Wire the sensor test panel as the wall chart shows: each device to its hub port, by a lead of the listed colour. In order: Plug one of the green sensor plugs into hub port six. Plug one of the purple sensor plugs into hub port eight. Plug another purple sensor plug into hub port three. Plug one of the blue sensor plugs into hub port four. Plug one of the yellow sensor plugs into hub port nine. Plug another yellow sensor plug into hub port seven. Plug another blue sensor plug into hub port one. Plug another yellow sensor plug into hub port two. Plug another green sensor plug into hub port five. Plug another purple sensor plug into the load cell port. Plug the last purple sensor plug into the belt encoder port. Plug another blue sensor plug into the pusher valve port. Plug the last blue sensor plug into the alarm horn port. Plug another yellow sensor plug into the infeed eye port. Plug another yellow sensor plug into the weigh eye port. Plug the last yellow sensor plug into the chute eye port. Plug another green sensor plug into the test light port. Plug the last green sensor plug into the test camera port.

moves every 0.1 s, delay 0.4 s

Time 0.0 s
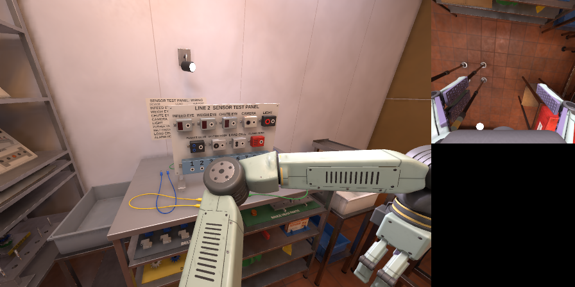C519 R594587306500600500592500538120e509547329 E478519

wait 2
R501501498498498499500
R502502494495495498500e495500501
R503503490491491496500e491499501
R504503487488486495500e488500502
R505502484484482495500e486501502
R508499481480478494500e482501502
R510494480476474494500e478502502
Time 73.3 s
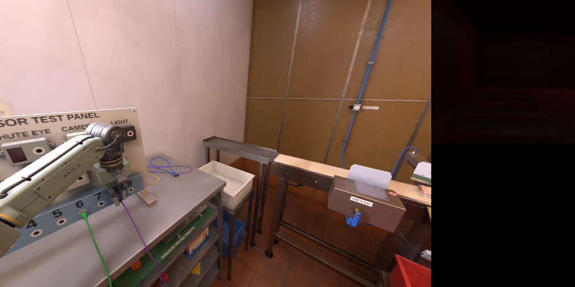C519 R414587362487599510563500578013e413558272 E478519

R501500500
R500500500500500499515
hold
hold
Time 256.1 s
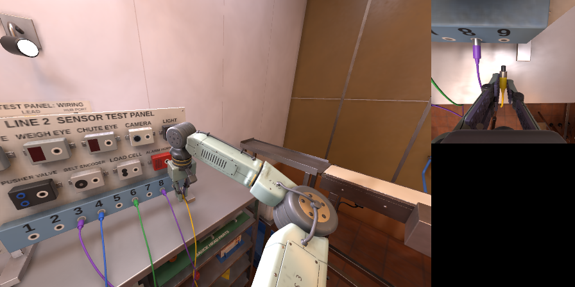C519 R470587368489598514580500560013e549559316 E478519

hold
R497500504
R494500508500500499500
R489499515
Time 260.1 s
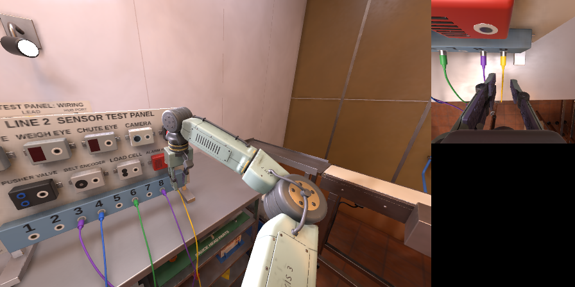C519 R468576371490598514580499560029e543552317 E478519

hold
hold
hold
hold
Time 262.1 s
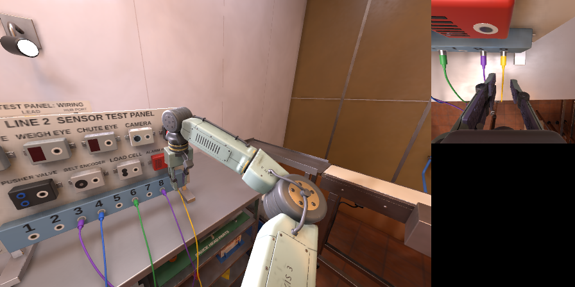C519 R468576371490599514580500560029e543552317 E478519

hold
hold
E512510
E538530
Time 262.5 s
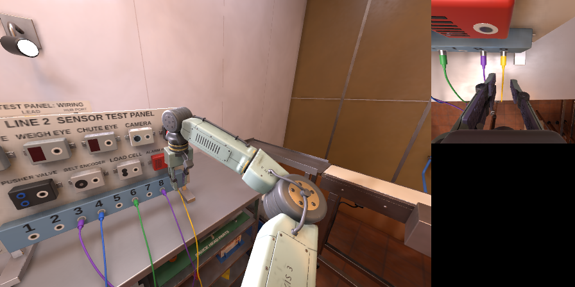C519 R468576371490599514580500560029e543552317 E478519

E572557
E598577
E606584
E593574
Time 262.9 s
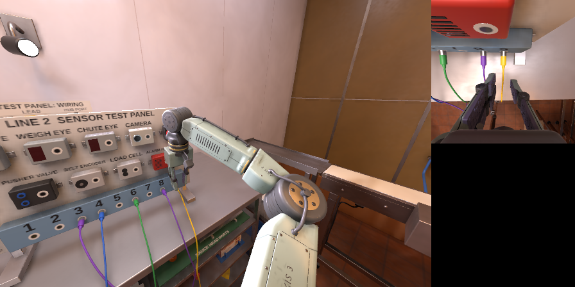C519 R469576371490599514580500559029e544552317 E478520

E563550
hold
hold
hold
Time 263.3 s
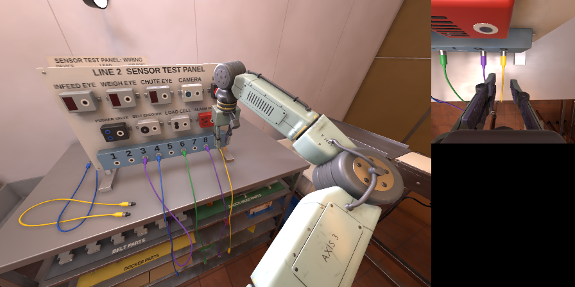C535 R517571377495599517596500529029e570547300 E497535

hold
hold
hold
hold
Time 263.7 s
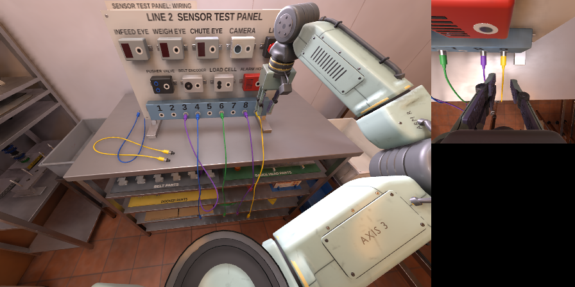C544 R548568372499599517600500508029e583545286 E510545

hold
hold
hold
hold
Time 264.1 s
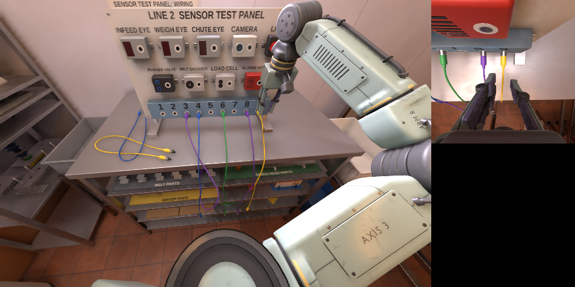C545 R548568372499599517600500507029e583545286 E510545

hold
hold
hold
hold
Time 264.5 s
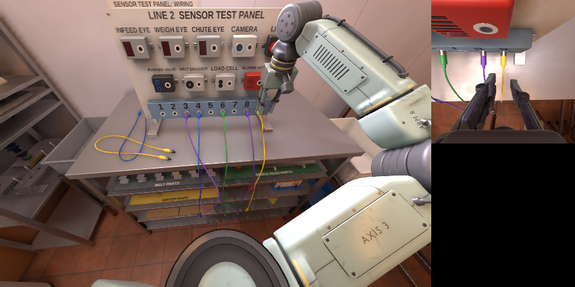C545 R548568372499599517600500507029e583545286 E510545

hold
hold
hold
hold
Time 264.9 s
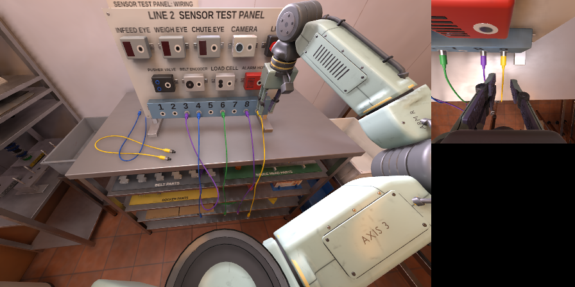C545 R548568372499599517600500507029e583545286 E510545

hold
hold
hold
hold
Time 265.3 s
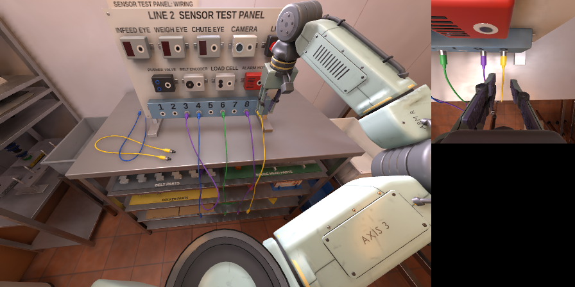C545 R548568372499599517600500507029e583545286 E510545

hold
hold
hold
hold
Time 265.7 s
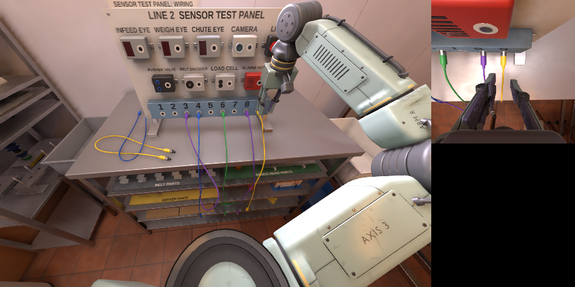C545 R548568372499599517600500507029e583545286 E510545

hold
hold
hold
hold
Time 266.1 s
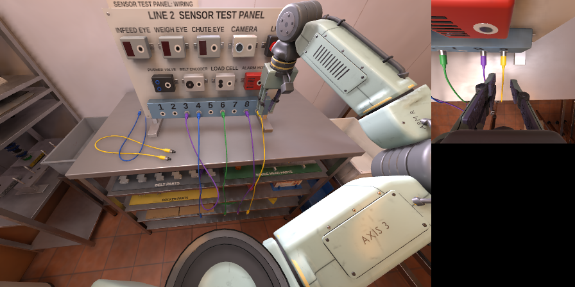C545 R548568372499599517600500507029e583545286 E510545

hold
hold
hold
hold
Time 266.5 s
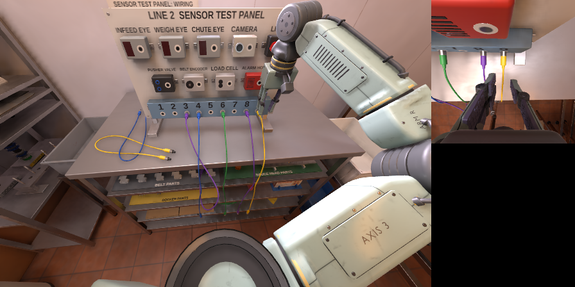C545 R548568372499599517600500507029e583545286 E510545

hold
B495504500
B487511500
B477519501
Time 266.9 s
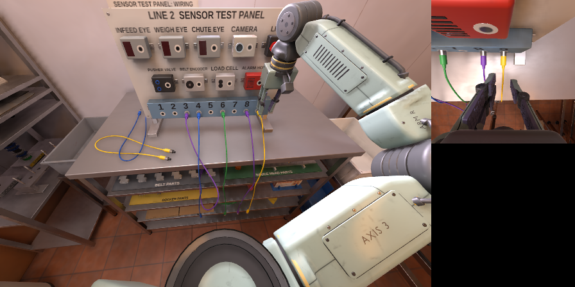C545 R548568372499599517600500507029e583545286 E510545

B469526501
B462532501
B458536501
B454539502
B450542502
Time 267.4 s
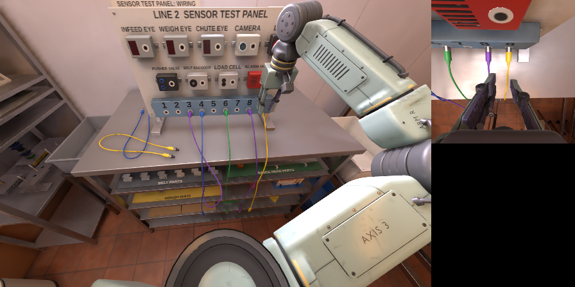C545 R548568372499599517600500507029e583545286 E510545

B450542502
B451541501
B453539501
B457536501
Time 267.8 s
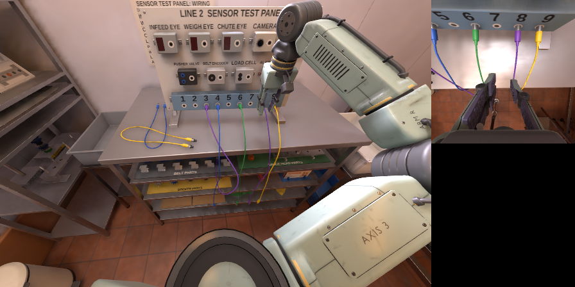C545 R548568372499599517600500507029e580545284 E510545

B463532501
R501501501 B469527501
B476520501
B484513501
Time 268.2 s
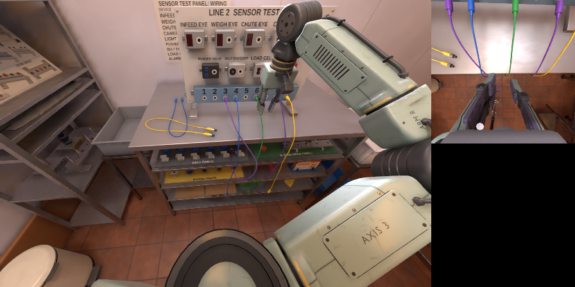C545 R548568372499598517600499507029e581545284 E510545

hold
hold
hold
hold
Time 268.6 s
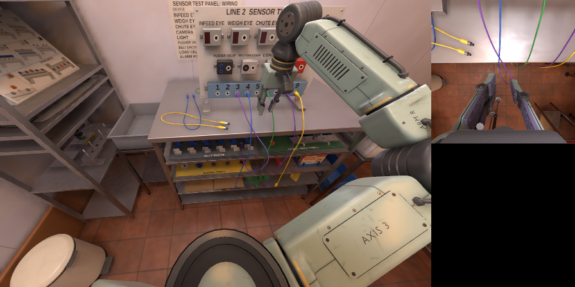C545 R548568372499598517600499507029e583545286 E510545

hold
hold
hold
R497509497499500496471
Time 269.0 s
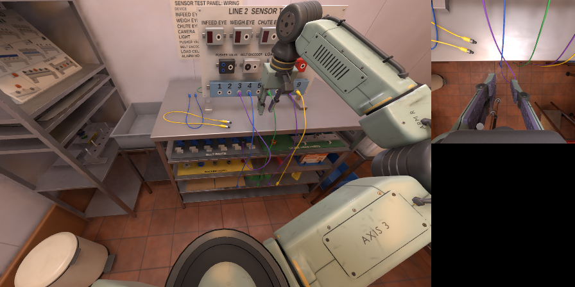C545 R548568372499599517600500507029e583545286 E510545

R493519494498501491500
R487533491497502484500
R483542488496502479500e491489509
R482547487495502477500e487488515
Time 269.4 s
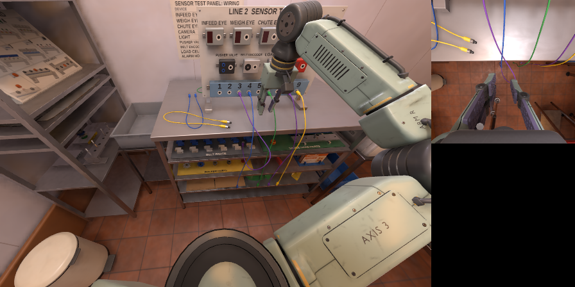C545 R548568372499599517600499507029e583545286 E510545

R483549486495502477500e484490522
R482549486495502477500e479493530
R481546487496501478500e474495536
R489533491497501484500
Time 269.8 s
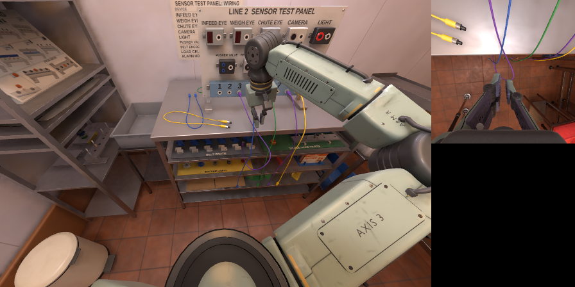C545 R543583368524596512597475506005e581543288 E510545

R498521496498500492500
R502511498
R501506499500500500500
hold
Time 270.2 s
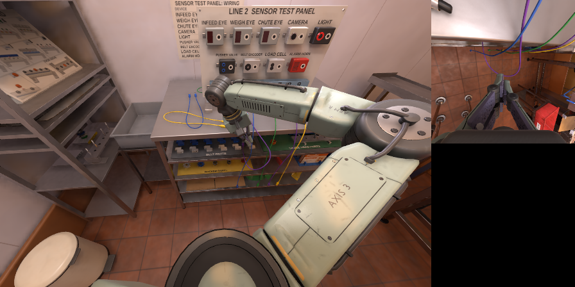C545 R536603362554584506584446506000e573539299 E510545

R501501500
hold
R500500500
hold
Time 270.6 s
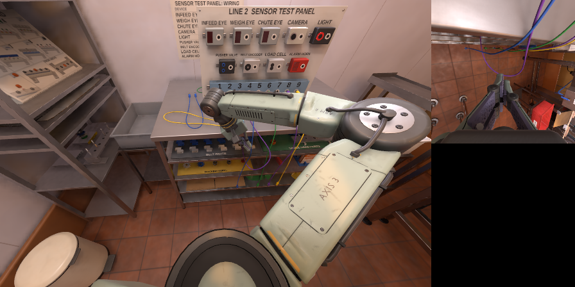C545 R536607362557582505582443506000e571541303 E510545

hold
R503506500
R508514501
R514526501
R519533502499500499500e508514499
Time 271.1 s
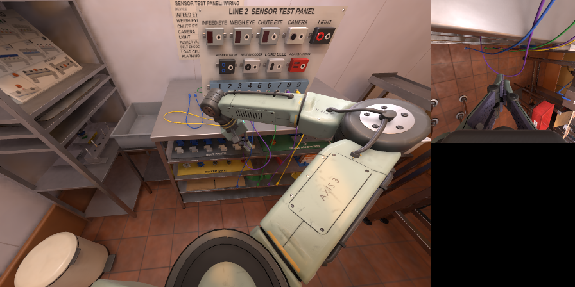C545 R536607362557582505582443506000e571541303 E510545

R521534502e509514497
R521532502500500500500e509514496
R521530501e510514494
R521529501
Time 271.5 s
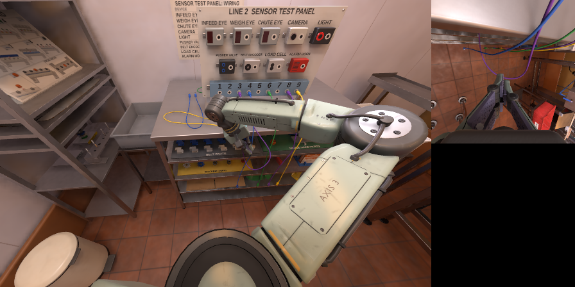C545 R540614362557582504582443506000e573544303 E510545

R521530501
R521530500
R518526497
R515520492
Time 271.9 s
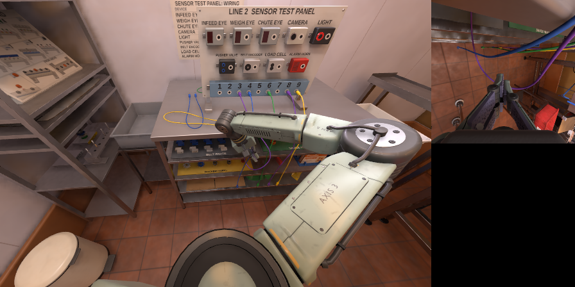C545 R549628363557582504581442506000e576550302 E510545

R510510486e507500488
R505502480e507493485
R502497477
R501497477
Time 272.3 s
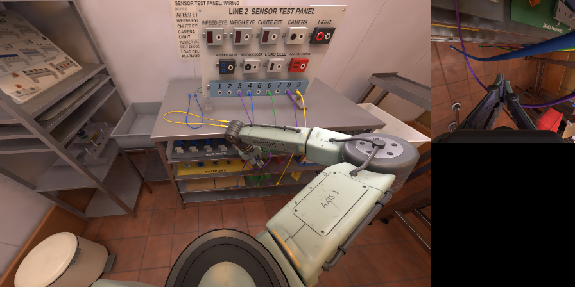C545 R558640362557582504582442506000e581557298 E510545

R502498478
R502498477
R502497477
R502498478
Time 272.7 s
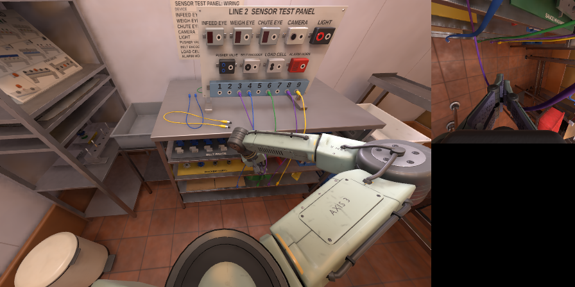C545 R559640353557582504581442506000e584555292 E510545

R502498482e503494488
R501499488e501494492
hold
R500501498
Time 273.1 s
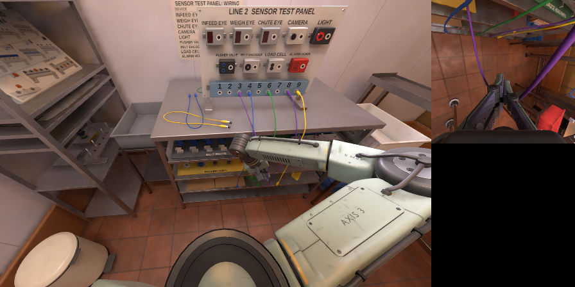C545 R560639345557582504582442506000e586554287 E510545

hold
hold
hold
hold
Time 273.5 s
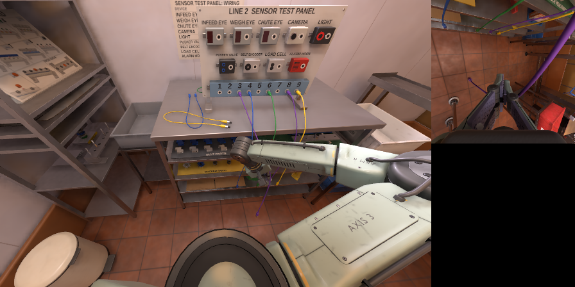C545 R560639340557582504582442506000e587552283 E510545

hold
hold
hold
hold
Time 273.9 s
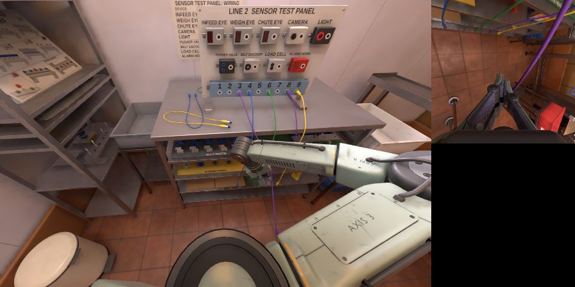C545 R560639340557582504582442506000e587552283 E510545

hold
hold
R500500504
R499500510
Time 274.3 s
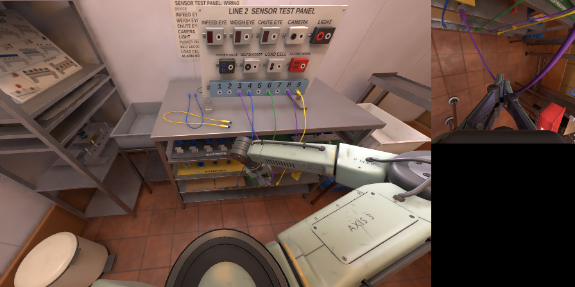C545 R560639340557582504582442506000e587552283 E510545

R498502518
R498503524
R498503527
R498502528
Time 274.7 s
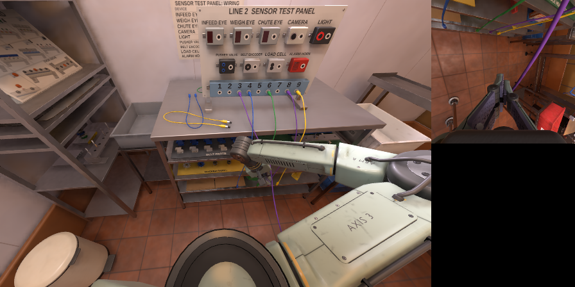C545 R560639342557582504582442506000e586552284 E510545

R498502528e492504519
R498503528e491504519
R497502527e490503519
R495498525e491504517
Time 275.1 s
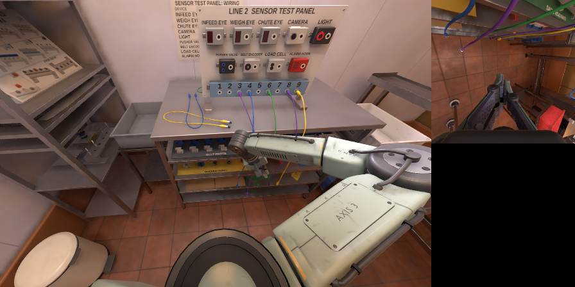C545 R559640351557582504582443506000e585555290 E510545

R487485516e491496513
R479472505e491488508
R475463498e491481504
R474462496e491480503
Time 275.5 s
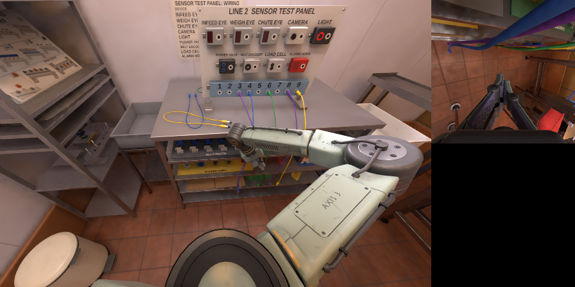C545 R558641363557582503582443506000e581557298 E510545

R474462495e490479503
R474463495
R474463495
R474464495
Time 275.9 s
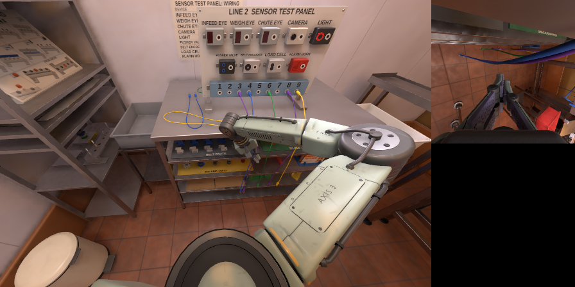C545 R550629365557582504582443506000e577553302 E510545

R480471496
R487480497
R495491499
R498497500
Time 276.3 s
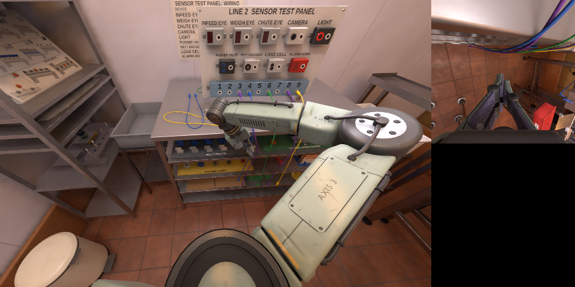C545 R539614363557582504582443506000e573545303 E510545

hold
hold
hold
hold
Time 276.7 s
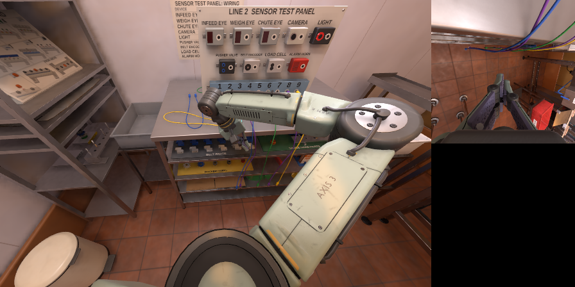C545 R534606362557582504582443506000e570541305 E510545

hold
hold
hold
hold
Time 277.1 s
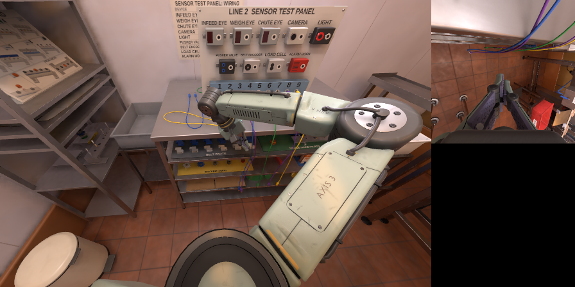C545 R534607362557582504582442506000e570541305 E510545

hold
hold
hold
hold
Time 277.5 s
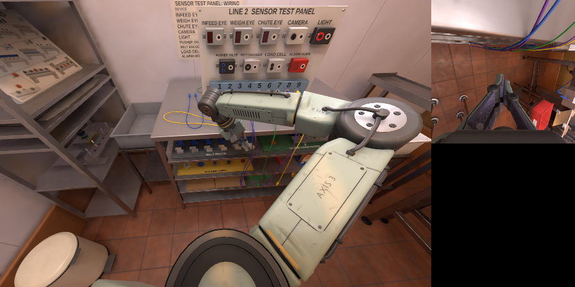C545 R534607362557582504582442506000e570541305 E510545

hold
hold
hold
hold
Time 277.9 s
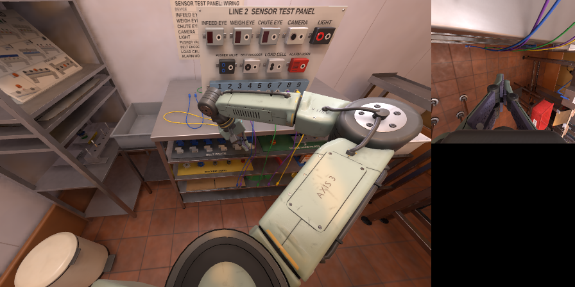C545 R534607362557582504582443506000e570541305 E510545

hold
hold
hold
hold
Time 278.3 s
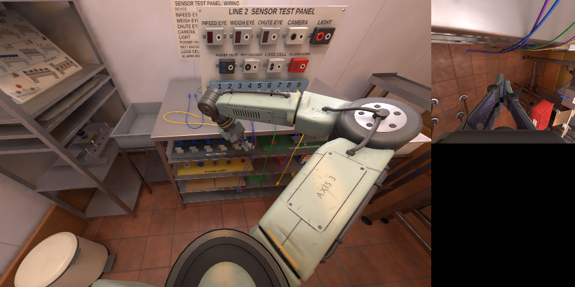C545 R534607362557582504582442506000e570541305 E510545

hold
hold
hold
hold
